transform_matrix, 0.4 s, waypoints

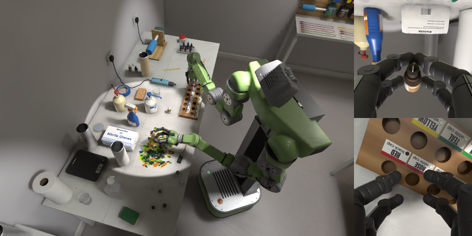R 171 -634 89, 0 0 -100, 0 100 0, 28, tips 18 -22 146, 18 22 147, -18 22 147, -18 -22 147. L 546 -245 118, 85 -49 -17, 50 87 0, 0, tips 18 8 146, 18 -5 146, -18 -19 146, -18 18 146. Base. Camera 628 473 1328, -17 -55 -82, -96 28 1
right matrix: -1.000 0.000 -0.002 0.171 0.000 1.000 0.002 -0.634 0.002 0.002 -1.000 0.089; gripper: 0.028; thumb: 0.018 -0.022 0.146; index: 0.018 0.022 0.147; middle: -0.018 0.022 0.147; ring: -0.018 -0.022 0.147
left matrix: -0.147 0.499 0.854 0.546 0.087 0.867 -0.491 -0.245 -0.985 0.002 -0.171 0.118; gripper: 0.000; thumb: 0.018 0.008 0.146; index: 0.018 -0.005 0.146; middle: -0.018 -0.019 0.146; ring: -0.018 0.018 0.146
base: 0.000 0.000 0.000

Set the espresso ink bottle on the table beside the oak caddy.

right matrix: -1.000 0.000 -0.002 0.171 0.000 1.000 0.001 -0.634 0.002 0.001 -1.000 0.089
left matrix: -0.147 0.499 0.854 0.549 0.087 0.867 -0.491 -0.251 -0.985 0.002 -0.170 0.119; thumb: 0.018 0.005 0.145; index: 0.018 -0.002 0.145; middle: -0.018 -0.014 0.145; ring: -0.018 0.014 0.145
